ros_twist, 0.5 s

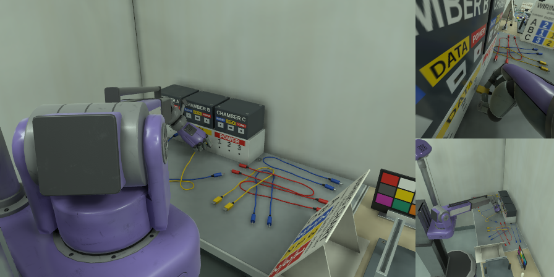R 677 451 790, 44 13 -89, 13 -99 -8, 0, tips 16 35 104, 19 60 103, 7 32 70, -8 29 64, -17 30 57. Base. Camera -120 -383 1423, 62 63 -46, 70 -71 -2

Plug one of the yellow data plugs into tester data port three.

twist: {linear: {x: 0.019, y: 0.004, z: -0.002}, angular: {x: 0.04, y: -0.07, z: -0.01}}
gripper: {position: 0.000}
thumb: {thumb_x: 0.000, thumb_y: 0.000, thumb_z: 0.000}
index: {index_x: 0.000, index_y: 0.000, index_z: 0.000}
middle: {middle_x: 0.000, middle_y: 0.000, middle_z: 0.000}
ring: {ring_x: 0.000, ring_y: 0.000, ring_z: 0.000}
little: {little_x: 0.000, little_y: 0.000, little_z: 0.000}
cmd_vel: {linear: {x: 0.000, y: 0.000}, angular: {z: 0.000}}
